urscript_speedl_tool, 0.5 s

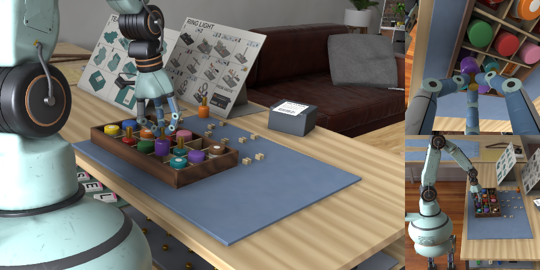R -69 402 1068, 20 98 6, 79 -20 57, 10, tips 0 -12 145, 12 6 145, -11 7 145. Base. Camera 518, 2 36 93, 100 -6 0

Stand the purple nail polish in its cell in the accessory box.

speedl(in_tool([0.005, -0.013, 0.060, 0.00, 0.00, 0.00]), a=5)
rq_move(255)
set_thumb([0.000, 0.000, 0.000])
set_index([0.000, 0.000, 0.000])
set_middle([0.000, 0.000, 0.000])
set_base([0.000, 0.000, 0.000])
